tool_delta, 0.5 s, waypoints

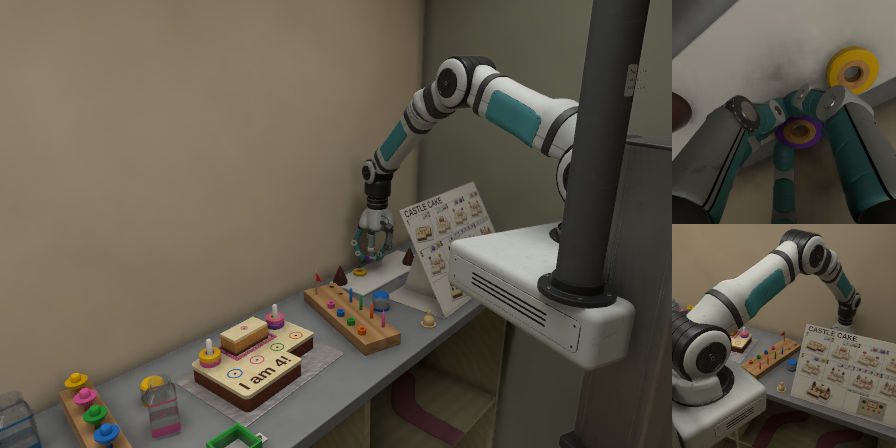R 112 531 1310, 0 100 0, -75 0 66, 37, tips 0 -6 146, 11 -4 145, 23 31 146, -21 29 146, -11 -3 146. Camera 1441, 0 31 95, 100 1 0

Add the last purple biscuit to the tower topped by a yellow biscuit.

R607486451500500500485t500508495i491504495m492490496r507490495l512503493
